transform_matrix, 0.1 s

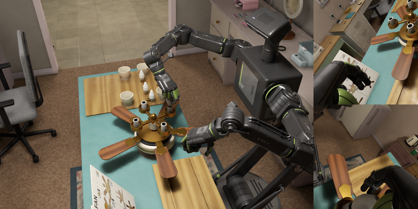R 431 -90 275, -1 0 -100, -47 88 0, 42, tips 15 18 124, 23 75 125, 6 75 125, -10 41 66, -21 39 60. L 433 345 367, 0 -1 -100, -82 57 0, 49, tips 15 -15 124, 24 -78 125, 6 -79 126, -9 -40 66, -22 -39 60. Base. Camera 709 1088 1220, -14 -77 -63, -98 21 -4
right matrix: -0.880 -0.474 -0.005 0.431 -0.474 0.880 -0.004 -0.090 0.006 -0.001 -1.000 0.275; gripper: 0.042; thumb: 0.015 0.018 0.124; index: 0.023 0.075 0.125; middle: 0.006 0.075 0.125; ring: -0.010 0.041 0.066; little: -0.021 0.039 0.060
left matrix: -0.569 -0.822 0.002 0.433 -0.822 0.569 -0.005 0.345 0.003 -0.004 -1.000 0.367; gripper: 0.049; thumb: 0.015 -0.015 0.124; index: 0.024 -0.078 0.125; middle: 0.006 -0.079 0.126; ring: -0.009 -0.040 0.066; little: -0.022 -0.039 0.060
base: 0.000 0.000 0.000

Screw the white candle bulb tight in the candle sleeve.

right matrix: -0.579 -0.815 -0.003 0.431 -0.815 0.579 -0.006 -0.089 0.007 -0.001 -1.000 0.275; thumb: 0.015 0.019 0.124; ring: -0.010 0.040 0.065; little: -0.021 0.039 0.059
left matrix: -0.569 -0.822 0.001 0.433 -0.822 0.569 -0.006 0.345 0.005 -0.004 -1.000 0.368; thumb: 0.015 -0.014 0.124; little: -0.021 -0.039 0.059
